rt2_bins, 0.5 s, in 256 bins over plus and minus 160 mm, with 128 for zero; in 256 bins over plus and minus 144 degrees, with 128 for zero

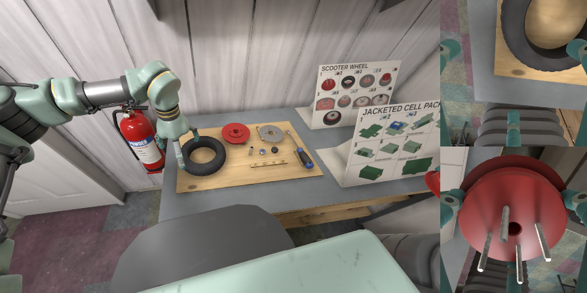R 136 -736 149, -1 0 -100, -98 19 1, 111, tips 0 -65 147, 54 31 147, -54 32 147. L 460 40 146, 0 0 -100, 54 -84 0, 126, tips 0 71 147, 62 -36 147, -62 -36 147. Base. Head -13 49. Camera 100 -22 557, 63 -14 -76, -22 -98 0

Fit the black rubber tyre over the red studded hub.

0 128 128 128 128 128 128 83 128 128 128 128 128 128 128 128 128 128 128 114 128 128 128 88 128 118 128 115 135 128 140 135 128 128 128 128 128 128
